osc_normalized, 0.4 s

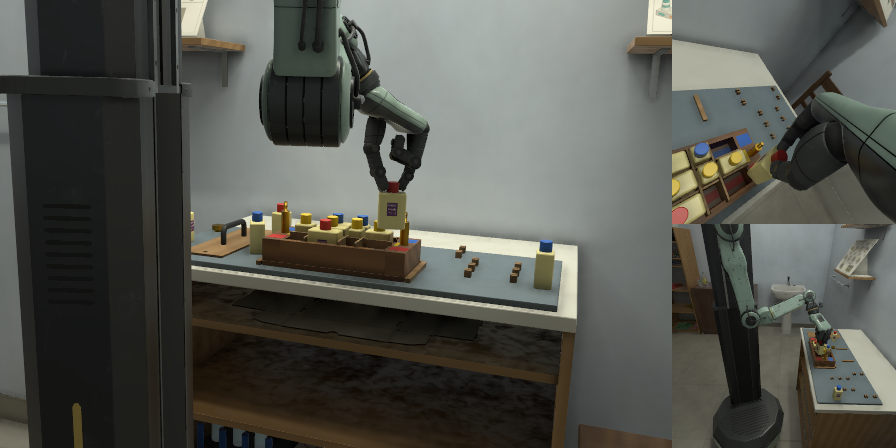R 221 434 183, 1 1 -100, 97 24 1, 7, tips 19 37 148, 22 71 149, 8 54 76, -14 52 68. Base. Camera 113 -706 327, 1 98 -19, 100 0 3

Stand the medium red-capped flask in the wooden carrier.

[-0.166, 0.079, -0.055, 0.002, -0.008, -0.334, 1.00, 0.000, 0.000, 0.000, 0.000, 0.000, 0.000, 0.000, 0.000, 0.000, 0.000, 0.000, 0.000, 0.000, 0.000, 0.000]
